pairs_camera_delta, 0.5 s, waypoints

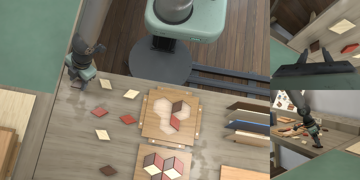R -215 -29 1013, -26 53 81, 73 65 -20, 50. Camera 990, 0 -29 -96

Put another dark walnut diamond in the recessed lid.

position x=+0 y=+1 z=+7 rotation rx=+0.0 ry=+0.0 rz=+0.1
